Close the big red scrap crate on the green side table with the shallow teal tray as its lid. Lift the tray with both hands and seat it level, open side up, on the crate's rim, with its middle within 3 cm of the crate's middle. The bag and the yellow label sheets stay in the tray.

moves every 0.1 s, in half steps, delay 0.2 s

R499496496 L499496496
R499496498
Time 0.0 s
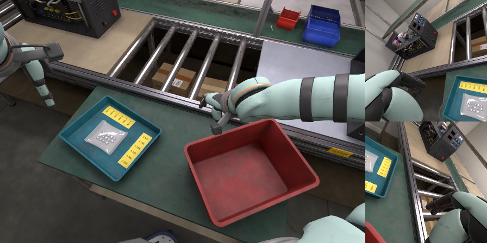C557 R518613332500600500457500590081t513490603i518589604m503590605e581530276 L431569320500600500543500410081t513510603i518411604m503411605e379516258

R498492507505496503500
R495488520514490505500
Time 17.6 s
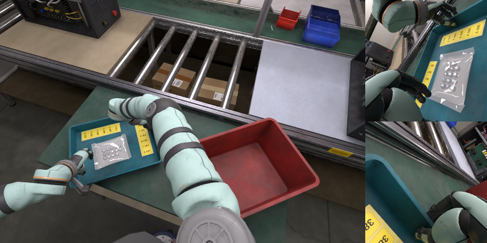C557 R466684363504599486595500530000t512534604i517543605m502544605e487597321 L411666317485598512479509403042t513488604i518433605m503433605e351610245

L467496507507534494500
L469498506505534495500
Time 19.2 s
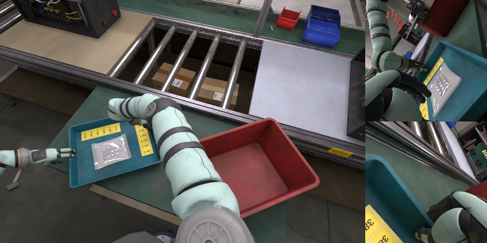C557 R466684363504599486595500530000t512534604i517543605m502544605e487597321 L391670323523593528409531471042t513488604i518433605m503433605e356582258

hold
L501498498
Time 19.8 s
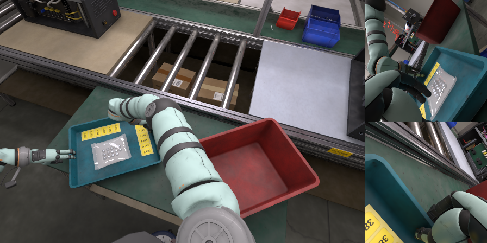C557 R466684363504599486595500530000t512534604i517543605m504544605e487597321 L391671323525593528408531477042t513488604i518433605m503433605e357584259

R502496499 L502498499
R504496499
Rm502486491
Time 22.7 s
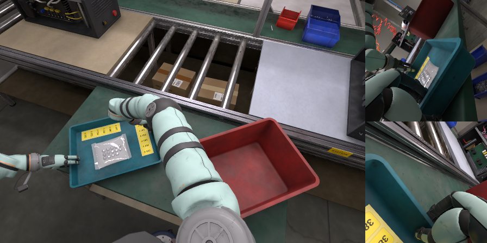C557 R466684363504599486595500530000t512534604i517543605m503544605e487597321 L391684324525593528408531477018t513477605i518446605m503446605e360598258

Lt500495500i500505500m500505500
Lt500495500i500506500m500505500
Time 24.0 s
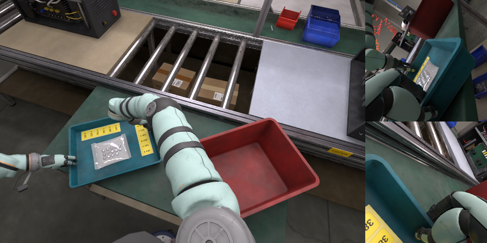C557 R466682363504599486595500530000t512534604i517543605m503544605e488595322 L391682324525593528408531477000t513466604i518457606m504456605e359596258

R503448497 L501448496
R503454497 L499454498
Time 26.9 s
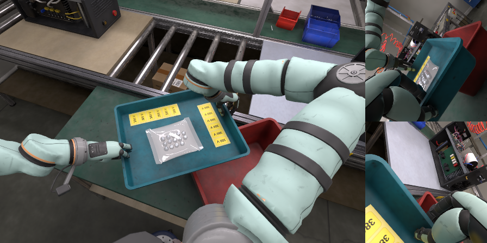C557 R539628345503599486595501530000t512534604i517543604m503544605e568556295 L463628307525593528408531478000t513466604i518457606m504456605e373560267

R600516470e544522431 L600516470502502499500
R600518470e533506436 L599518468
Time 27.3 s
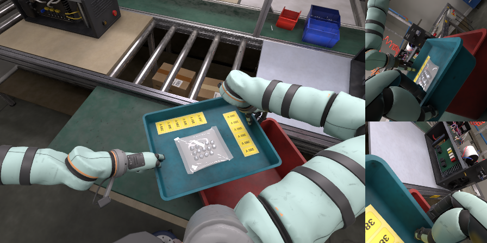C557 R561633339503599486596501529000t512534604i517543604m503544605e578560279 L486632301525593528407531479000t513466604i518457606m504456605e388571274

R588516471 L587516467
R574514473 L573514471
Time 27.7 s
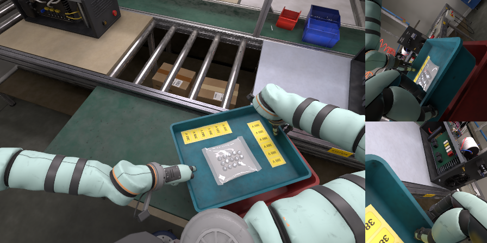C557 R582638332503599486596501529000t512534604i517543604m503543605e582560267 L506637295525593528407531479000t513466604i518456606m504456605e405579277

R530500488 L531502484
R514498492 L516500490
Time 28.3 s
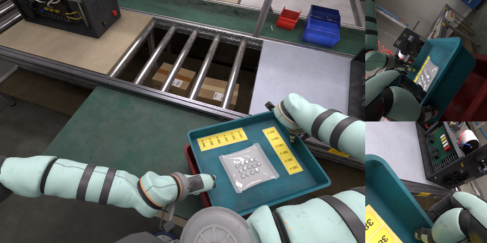C557 R591640329503599486596501529000t512534604i517543604m503543605e582559264 L516639292525593528407531479000t513466604i518457606m504456605e412583276

hold
hold
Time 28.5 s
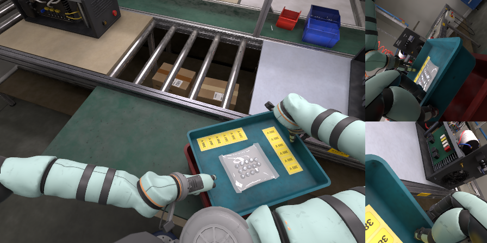C557 R591640329503599486596501529000t512534604i517543604m503543605e582559264 L516639292525593528407532479000t513466604i518457606m504456605e412583276

R499502498502500499500 L499504496
R500510500 L499514496502500499500
R499512498e496494516 L499516496
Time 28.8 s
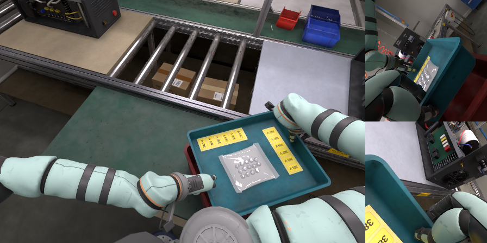C557 R591641329504599487596500529000t512534604i517543604m503543605e582559264 L516640292525593528408532479000t513466604i518457606m504456605e412584276

R499512498e494492518 L499514496
R499510498t504530483m501487492 L499510496
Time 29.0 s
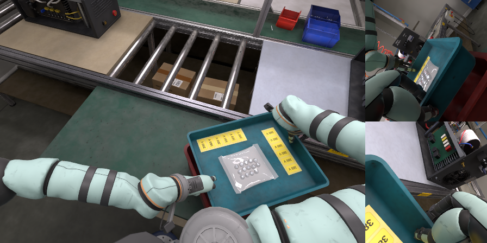C557 R591642329504599487596500529000t512534604i517543604m503543605e582559265 L516642292525592529408532479000t513466604i518457606m504456605e412586276

R499504498 L499506496
R499500496
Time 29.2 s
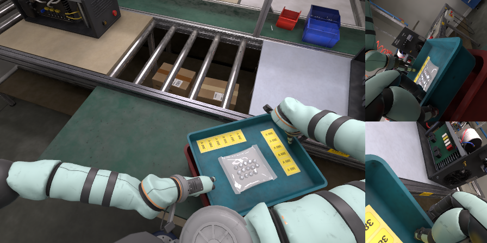C557 R591644329504599487596500529000t512534604i517543604m503544605e582558267 L516644292525592529408532479000t513466604i518457606m504456605e413588276

Rm499489494
hold
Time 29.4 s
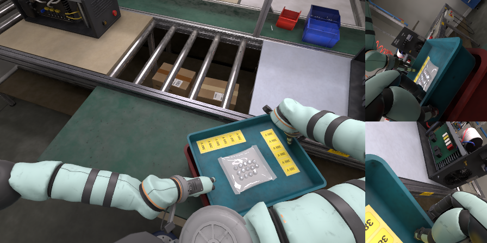C557 R591644329504599487596500529000t512534604i517543604m505543605e582558267 L516644292525592529408532479000t513466604i518457606m504456605e413588276

R499498498m498491496
Rt502524489i499485493m497494498 L499498496t503478489i498518491m500509495
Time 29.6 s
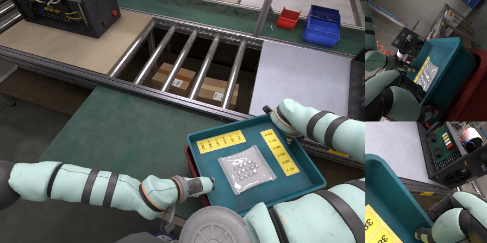C557 R591644329504599487596500529000t512534604i518543604m507543605e582558267 L516644292525592529408532479000t513466604i518457606m504456605e413588276

Rt501508497i499495498m499498499 Lt501492497i499506497m500503498
Rt500499500i501500500m502500499 Lt500501500i500499500m500499500
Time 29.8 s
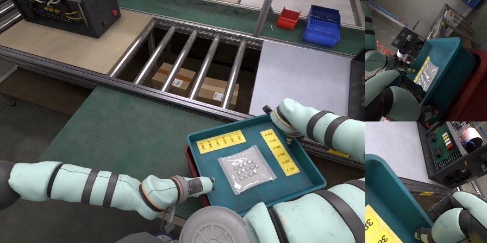C557 R591644329504599487596500529000t512534604i517543605m506544606e582558267 L516644292525592529408532479000t513466604i518457606m503456605e413588276

Rt501499500i501501500m503501499 Lt500501500m501499500
Rt501499500i501502500 Lt500501500i500499500m500498500
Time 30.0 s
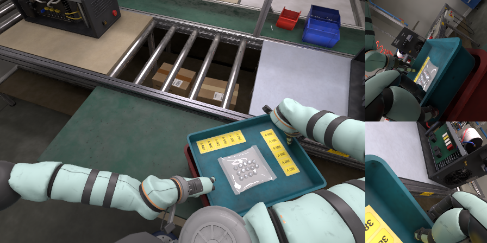C557 R591644329504599487596500529000t512532604i517544605m506545606e582559267 L516644291525592529408532479000t513467604i518455606m503455605e413588276

Rt500498500i500503500m501502500 Lt500502500i500498500m500498500
Rt500495500i500507500m500505500 Lt500505500i500492500m500494500
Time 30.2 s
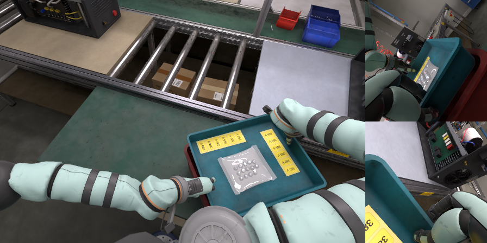C557 R591644329504599487596500529001t512531604i518544605m508546605e582559267 L516644291525592529408532479001t513468604i518454606m503454606e413588276

Rt500488500i500513501m499510500 Lt500512500i500486499m501489500
Rt501486500i500516501m498511500 Lt500516500i500484499m501485500
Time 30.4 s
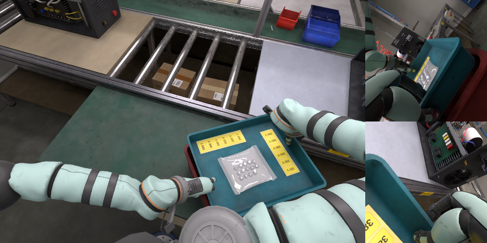C557 R592644329504599487596500529005t512529604i518546604m508548605e582559267 L516644291525592529408532479005t513470604i518452606m503452605e413588276

Rm497509500 Lt500511500i500490499
Rt500495500m498507500 Li500495500
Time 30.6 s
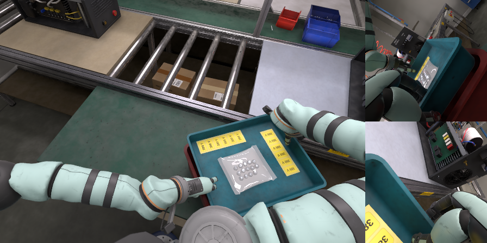C557 R592645329504599487596500529022t512521605i518555605m507556606e582559267 L516644291525592529408532479023t513478604i518442605m503444605e413588276

Ri500503500m498504500
Rm498503500
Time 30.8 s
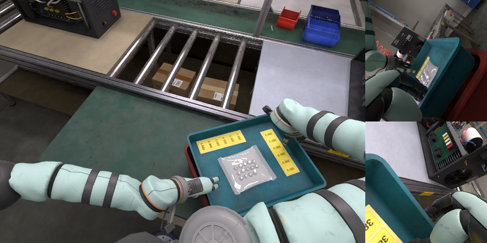C557 R591644329504599487596500529032t513516604i518562606m505561606e582559267 L516644291525592529408532479033t513483604i518437605m504438605e413588276

hold
R499494498 L497496497
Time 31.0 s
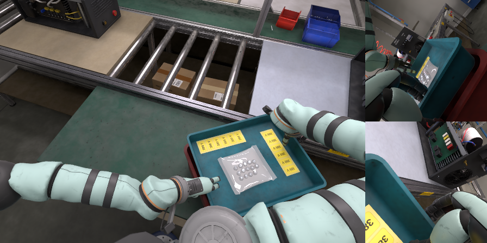C557 R591644329504599487596500529034t513516605i518562606m504562606e582559267 L516644291525592529408532479034t513484604i518437605m504437605e413588276

R498482499 L495484495
R498466499 L494470491
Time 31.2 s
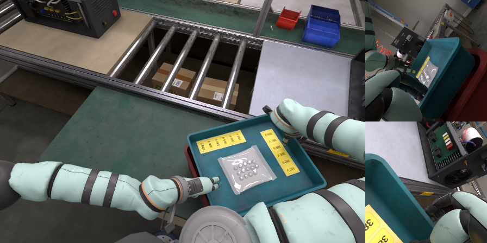C557 R592644329504599487596500529034t512516605i518562606m504563606e582559267 L516644291525592529408532479034t513484604i518437605m504437605e412588276

R498450501 L490454486
R501436502 L484442486
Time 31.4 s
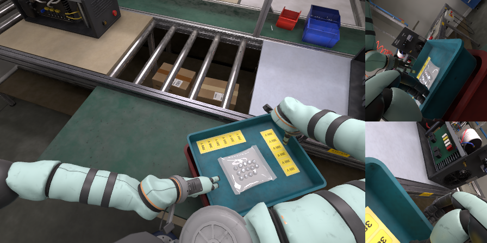C557 R591641330504599487596500529034t512516605i518562606m503563606e582558266 L515641291525592529408532479034t513484604i518437605m504437605e412586276

R507422502e503494472 L474434486
R512414505e502496475 L462430487
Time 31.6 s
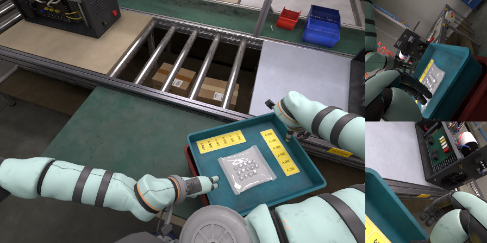C557 R591634330504599487596500529034t512516605i518562606m503563606e582557263 L513635290525592529408532479034t513484604i518437605m504437605e409581276

R523418509e500494484 L444434490
R533432508 L428446492
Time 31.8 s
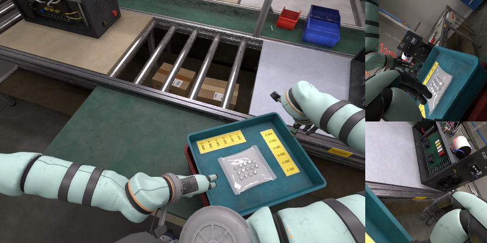C557 R593625331503599487596500529034t512516605i518562606m503563606e582556260 L509628288525592529408532479034t513484604i518437605m504437605e405575277

R535450507 L424462493
R534468506 L428476494
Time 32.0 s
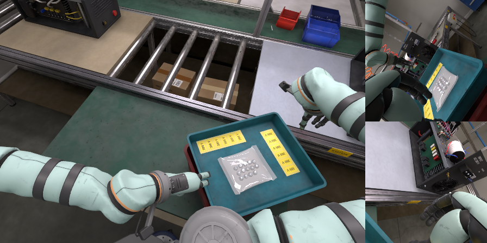C557 R597618332503599487596501529034t512516605i518562606m503563606e582555258 L502622288526592529408532479034t513484604i518437605m504437605e397569276

R528480505 L443484496
R519488503 L460492498
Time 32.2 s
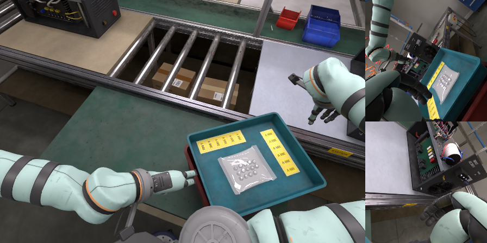C557 R600614333503599487596501529034t512516605i518562606m503563606e582555258 L493619287526592529408532479034t513484604i518437605m504437605e389567274

R510494499 L479496497
hold
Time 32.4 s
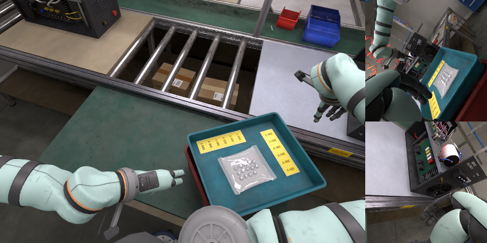C557 R603613334503599487596501529034t512516605i518562606m503563606e582555258 L489618287526592529408532479034t513484604i518437605m504437605e385565273

L497498497
hold
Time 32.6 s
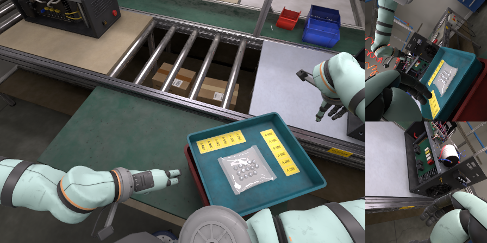C557 R603613334504599487596500529034t512516605i518562606m503563606e582555258 L488618287526592529408532479034t513484604i518437605m504437605e384565272

hold
hold
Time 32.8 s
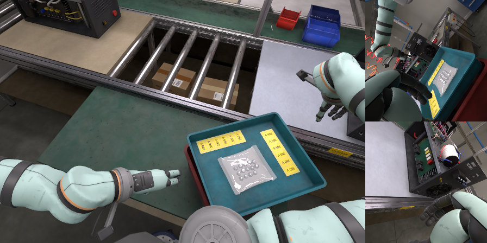C557 R603613334504599487596500529034t512516605i518562606m503563606e582555258 L488618287525592529408532479034t513484604i518437605m504437605e384565272

hold
R497496497 L497496497
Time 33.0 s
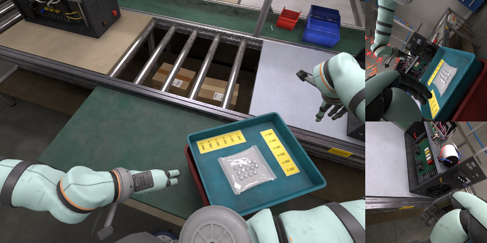C557 R603613334504599487596500529034t512516605i518562606m503563606e582555258 L488618287525592529408532479034t513484604i518437605m504437605e384565272

hold
hold
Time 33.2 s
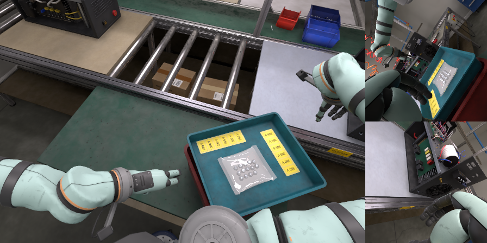C557 R603613334504599487596500529034t512516605i518562606m503563606e582555258 L488618287525592529408532479034t513484604i518437605m504437605e384565272

hold
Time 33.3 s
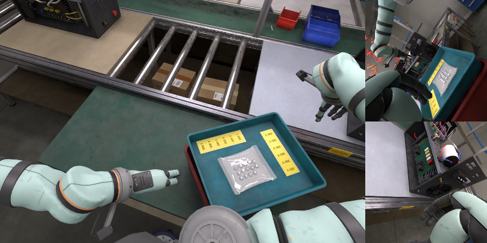C557 R603613334504599487596500529034t512516605i518562606m503563606e582555258 L488618287525592529408532479034t513484604i518437605m504437605e384565272

L499498498
done
